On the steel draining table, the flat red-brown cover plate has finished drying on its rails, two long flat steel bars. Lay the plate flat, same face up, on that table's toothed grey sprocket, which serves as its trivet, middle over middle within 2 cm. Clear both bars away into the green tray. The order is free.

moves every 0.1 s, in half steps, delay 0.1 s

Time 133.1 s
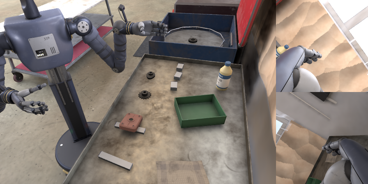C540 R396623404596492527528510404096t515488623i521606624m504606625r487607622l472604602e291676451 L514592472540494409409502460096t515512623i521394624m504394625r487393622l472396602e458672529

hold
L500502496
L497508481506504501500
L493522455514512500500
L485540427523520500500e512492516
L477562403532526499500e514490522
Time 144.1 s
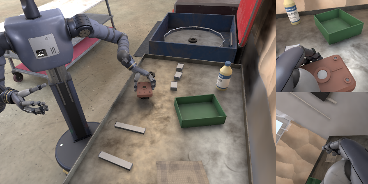C540 R396623404596492527528510404096t515488623i521606624m504606625r487607622l472604602e291676451 L499679474503587451400504501084t515503624i521404625m504404625r487404622l472396602e464648576

L500520526e476498522
L500524514e481504512
L499524506e489506505
L498518501
L498512501
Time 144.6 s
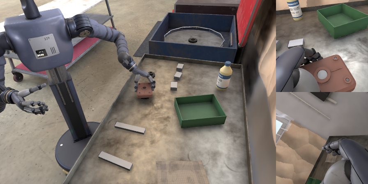C540 R396623404596492527528510404096t515488623i521606624m504606625r487607622l472604602e291676451 L499685478503587451400504501084t515503624i521404625m504404625r487404622l472396602e458647582

hold
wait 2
L500506500t499467499i500518501m500509500r500505500l500502501
Lt499489501i500506501m500503500r500501500l500501500
Lt500501500i500499500m500499500r500499500l500499500
Lt500502500i500498500m500498500r500498500l500499500
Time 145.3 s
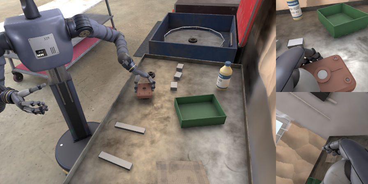C540 R395623404596492527528510404096t515488623i521606624m504606625r487607622l472604602e291676451 L499686478504587451400505501085t516504624i521404625m504404625r488404621l472396602e458648582

Lt500503500i500497500m500497500r500497500
Lt500503500i500496500m500496500r500495500
L498502501t499506499i500495500m500492500r500493500
Lt499506499i500494499r500494500l499501501
Lr500495500
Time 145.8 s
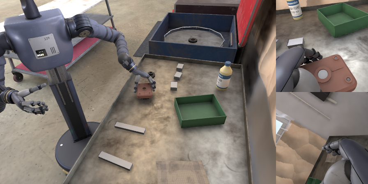C540 R396623404596492527528510404096t515488623i521606624m504606625r487607622l472604602e291676451 L499686478504587451400505501096t516510623i521398625m504398625r488398622l473395602e458648582

Ll499501501
Lt500499501r500499500
Lt500498501
hold
hold
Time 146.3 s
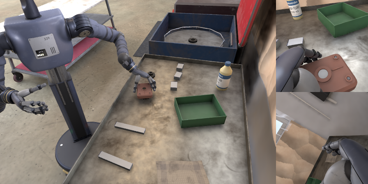C540 R396623404596492527528510404096t515488623i521606624m504606625r487607622l472604602e291676451 L499686478504587452400505501096t515513623i521394624m504394625r487393622l472395602e458648582

L499480498l500501501
L499458498
L500438500e519478500
L500428500l500499499e525474498
L497426492e533476489
